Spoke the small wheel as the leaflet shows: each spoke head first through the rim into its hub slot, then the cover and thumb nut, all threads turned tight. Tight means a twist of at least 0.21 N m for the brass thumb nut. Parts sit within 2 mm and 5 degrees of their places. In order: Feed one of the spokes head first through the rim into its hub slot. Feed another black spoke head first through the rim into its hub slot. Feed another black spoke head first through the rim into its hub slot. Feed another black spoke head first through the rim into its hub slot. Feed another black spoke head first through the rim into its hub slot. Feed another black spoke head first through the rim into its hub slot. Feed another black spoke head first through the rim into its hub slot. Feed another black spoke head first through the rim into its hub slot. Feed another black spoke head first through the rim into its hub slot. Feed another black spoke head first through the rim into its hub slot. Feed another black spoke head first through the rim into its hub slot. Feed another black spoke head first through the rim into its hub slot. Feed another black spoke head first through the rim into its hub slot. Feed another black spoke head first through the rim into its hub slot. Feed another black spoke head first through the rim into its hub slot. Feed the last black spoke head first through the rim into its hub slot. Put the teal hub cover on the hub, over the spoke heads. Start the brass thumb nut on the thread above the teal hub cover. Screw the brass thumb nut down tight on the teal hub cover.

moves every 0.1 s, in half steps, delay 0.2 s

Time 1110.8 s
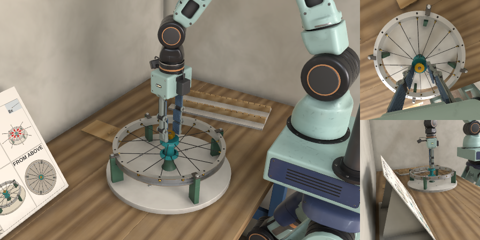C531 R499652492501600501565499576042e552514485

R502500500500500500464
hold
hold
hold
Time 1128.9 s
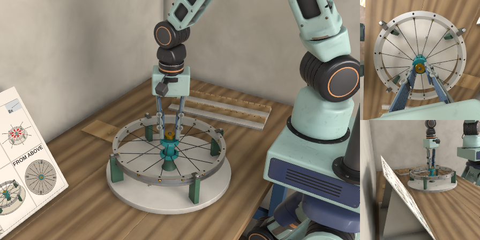C531 R498653491501600500401501512029e544516459

hold
hold
R502502500500502500527
hold
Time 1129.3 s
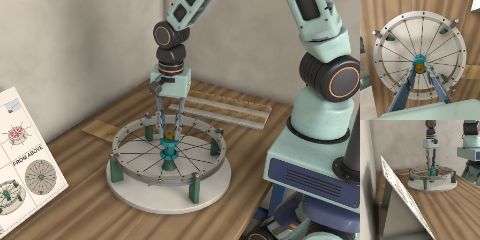C531 R498653491501600500402501519029e544516458

hold
hold
hold
hold
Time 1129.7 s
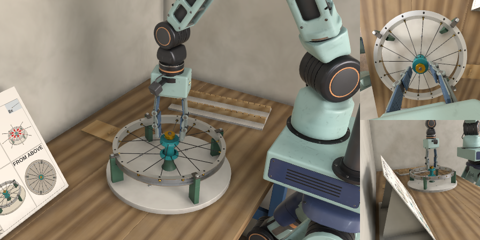C531 R499653491501600500402501520056e544516458

R500494500
R500472500
R498446500
R491424502
R480416506
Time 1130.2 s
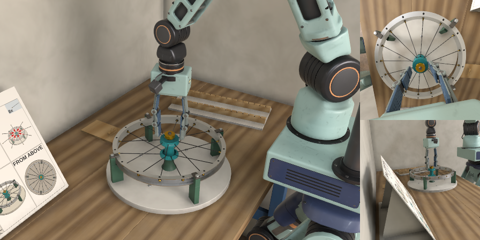C531 R499649491501600500402501520056e549513458

R467418511
R458424513
R460440511
R471458510
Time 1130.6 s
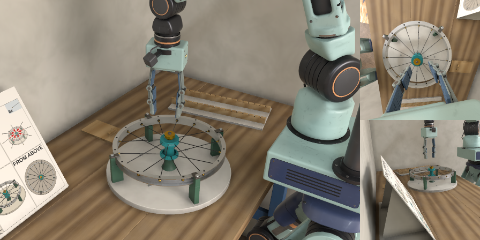C531 R493631493500600501402500520056e556510459

R484478507
hold
hold
hold
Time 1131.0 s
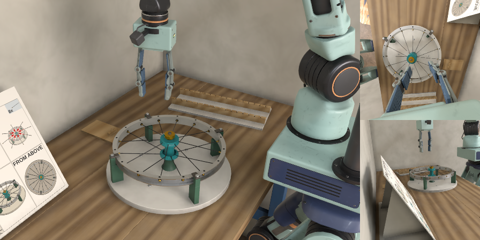C531 R488623495501600501402501520056e556510459

hold
hold
hold
hold
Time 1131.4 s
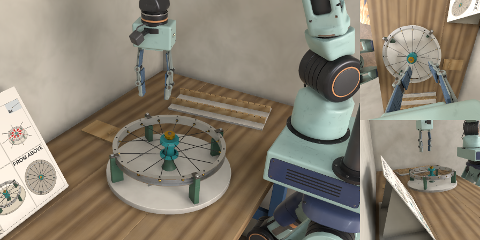C531 R488623495501600501402501520056e555510459

hold
hold
hold
hold
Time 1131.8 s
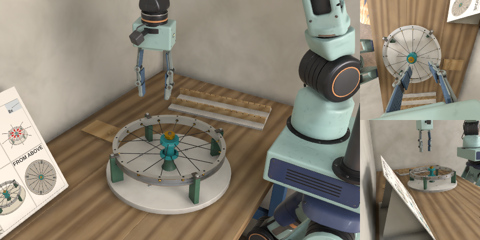C531 R488623495501600501402501520056e555510459

done
